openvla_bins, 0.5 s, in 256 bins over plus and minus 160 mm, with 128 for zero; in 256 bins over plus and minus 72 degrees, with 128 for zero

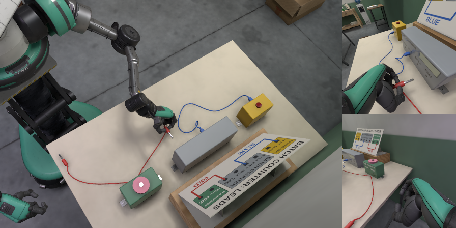R -440 291 1032, 36 4 93, 76 56 -32, 13, tips 17 27 106, 17 67 108, 6 43 74, -10 40 66, -21 39 60. L -18 68 1229, 5 75 66, -80 43 -42, 1, tips 18 -35 106, 18 -57 108, 6 -45 63, -10 -43 56, -22 -42 51. Base. Camera 1202, 8 -41 -91

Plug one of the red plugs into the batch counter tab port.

128 128 128 128 128 128 35 128 128 128 128 128 128 128 128 128 128 128 128 128 128 128 141 152 136 128 125 125 0 128 128 128 128 128 128 128 128 128 128 128 128 128 128 128 128 128 128
